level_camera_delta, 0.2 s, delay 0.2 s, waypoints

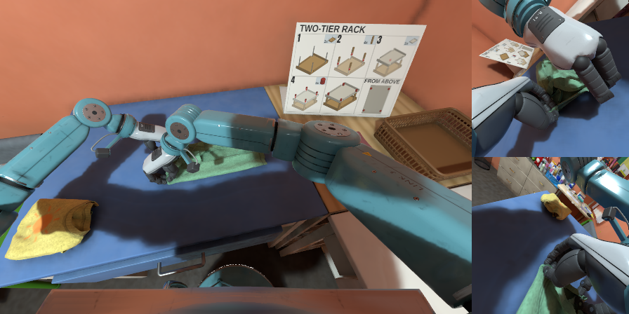R -203 459 241, 3 100 0, -98 3 -17, 0, tips 16 44 119, 21 59 123, 4 60 122. L -222 458 339, 9 100 3, -96 9 -27, 3, tips 17 -41 121, 21 -57 123, 4 -62 123. Base. Head 0 55. Camera 1253, 0 82 58, 100 0 0

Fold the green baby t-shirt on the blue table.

R504501501500500500499t501504500i500493499m500498501 L503503501500500500501t499502501i500500501m500502501 B500500500 E496499
